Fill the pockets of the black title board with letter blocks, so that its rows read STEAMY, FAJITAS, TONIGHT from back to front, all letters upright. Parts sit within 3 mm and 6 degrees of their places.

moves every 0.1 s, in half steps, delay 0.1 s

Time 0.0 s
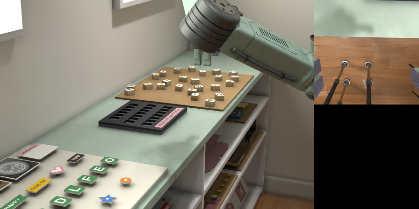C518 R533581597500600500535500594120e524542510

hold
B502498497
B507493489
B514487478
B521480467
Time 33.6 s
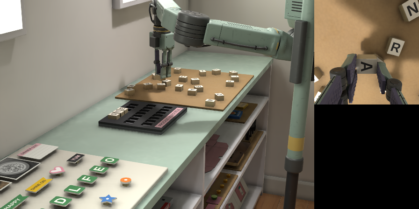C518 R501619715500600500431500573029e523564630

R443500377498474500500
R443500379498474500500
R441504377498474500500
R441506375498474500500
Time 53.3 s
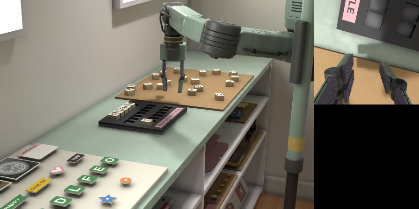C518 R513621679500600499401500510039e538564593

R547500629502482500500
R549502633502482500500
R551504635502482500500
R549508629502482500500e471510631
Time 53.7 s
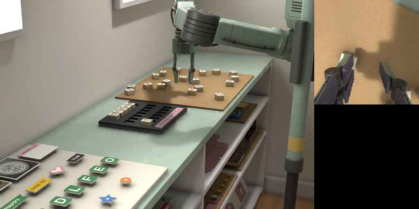C518 R523621707500600500400500497039e527560617

R547512625502484500500e479518628
R540516607502486500500e490516608
R530514585502488500500
R519510554502492500500
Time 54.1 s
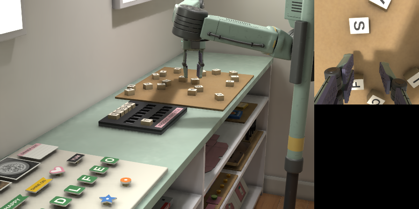C518 R533623732500600499401500486039e523562643

R511506534502496500500
R504504514
hold
hold
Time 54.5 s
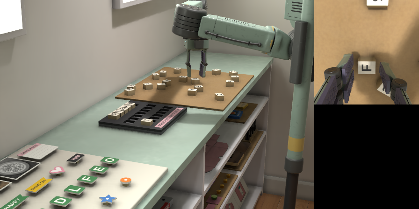C518 R536625741500600500402500482039e523562651

hold
R500516500
R500530500
R500530500
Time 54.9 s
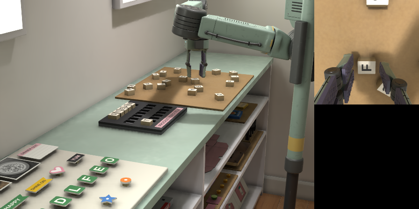C518 R536626741500600500402500482039e523563651

R498516500500500500461
R500506500
hold
hold
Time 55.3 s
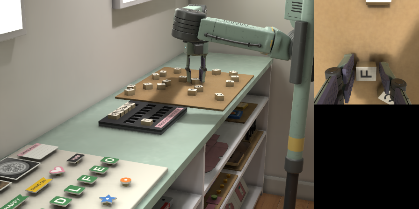C518 R536630741500600500402500482035e522565651

hold
hold
hold
hold
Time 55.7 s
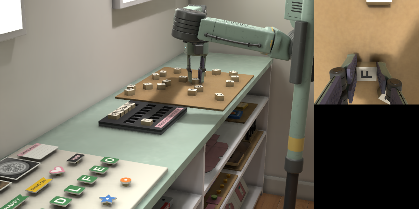C518 R536630741500600500402500482029e522565651

R500498500
R500482500
R498464498
R492456488500492500500
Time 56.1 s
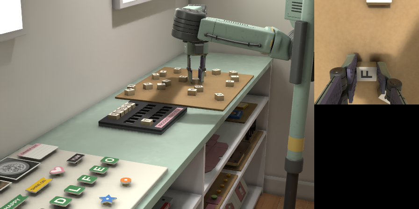C518 R536629741500600500402500482029e522564651

R485460472500482500500
R471470443500464500500
R458480417500446500500
R444490393500430500500
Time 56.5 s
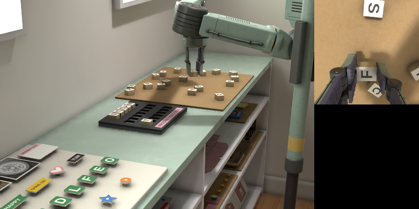C518 R533621735500600500405500469029e523560644

R439496383498424500500
R435500375498420498500
R435500373498418498500
R437500375498420500500e540494393
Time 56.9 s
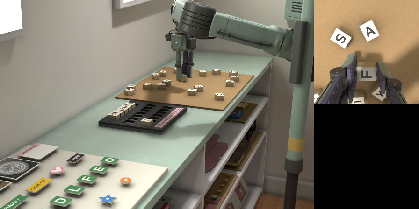C518 R520619711500600500434500424029e527556620

R435500375498420500500
R435500375498418500500
R433500372498418500500
R435500375498418500500
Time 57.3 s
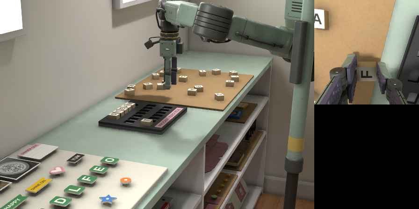C518 R507619684500600500487500401029e537555599

R435500373500418500500
R437502375500420502500
R437506377498420500500
R435510377498420500500
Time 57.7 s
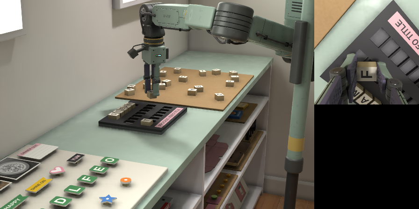C518 R494619658500600501545501411029e548553585

R441512385498426500500
R450514401498438502500
R460514421498450502500
R471512447498466502500
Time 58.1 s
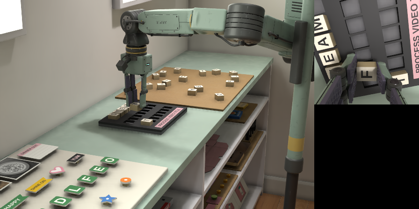C518 R482622634501600500584500446029e553553579

R483508470500480500500
R492504486500490500500
hold
hold
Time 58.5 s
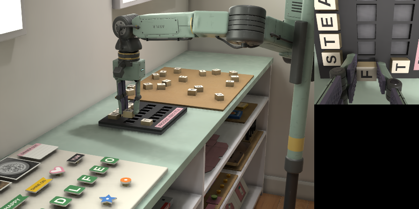C518 R478624625501600500593500463029e554554578

hold
hold
R500512502
R500524504
R500526502
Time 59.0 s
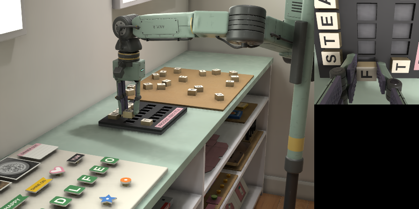C518 R477624626500600500593500463029e554554578

R500518502e498514496
R502512500e500510496
R500510500e500510496
R500508500e500506498
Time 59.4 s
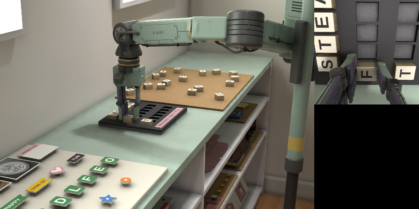C518 R478629626500600500593500463029e553557578

hold
hold
R500500500500500500510
hold
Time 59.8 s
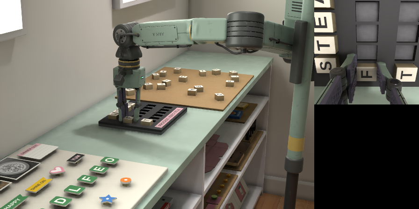C518 R478629626500600500593500463029e553558578

hold
hold
R500492500
R500478500
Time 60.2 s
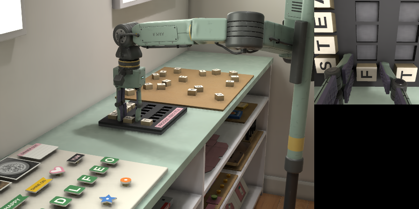C518 R478629626500600500593500463039e553558578

R502468506500502500500
R506466520500506500500
R511470544500514500500
R518476574500520500500
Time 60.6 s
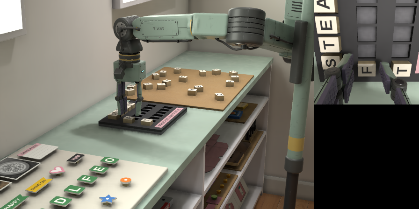C518 R478624627500600500592500461039e554555579

R526484601500528500500
R531494619500534500500
R533500629500536500500
R533500631500536500500
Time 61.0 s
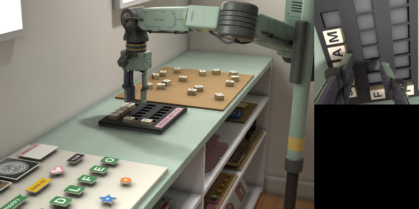C518 R483620647500600500583500444039e548552585

R533500631500538500500
R535500633500538500500
R535500631502536500500
R535500631502536500500
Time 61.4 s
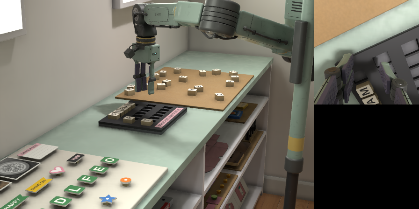C518 R490621674500600499565500424039e538552599

R533500629502536500500
R533500631500536500500e460514597
R535500631500538500500
R535500631502538500500
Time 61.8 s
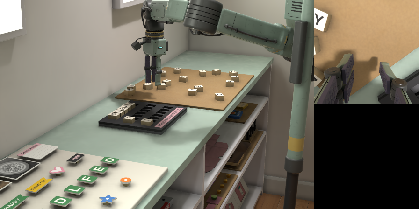C518 R497620702500600500543500410039e529553618

R535500629502536500500
R535500631502536500500
R535500631500536500500
R533500631500536500500
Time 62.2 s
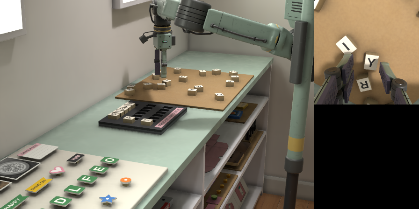C518 R504620729500600500517500402039e524556641

R533502631502538502500
R533504629502538502500
R533506631502536502500
R531512625502534500500
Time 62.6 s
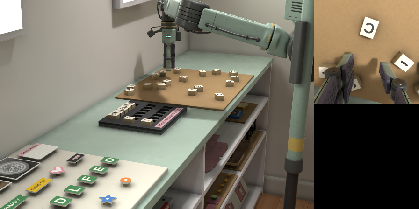C518 R511621757500600499490499401039e527560668

R528516613502532500500
R522516593502526502500
R516512568502520502500
R511508544502512502500
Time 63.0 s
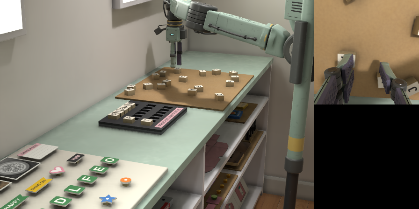C518 R517624780501600499468499405039e537565693

R504506522502506502500
R500502510
hold
hold
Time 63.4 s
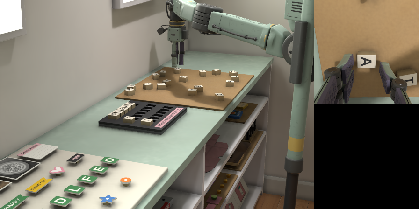C518 R519625786500600499462499407039e541567699

hold
R498514500
R498528500
R498530500
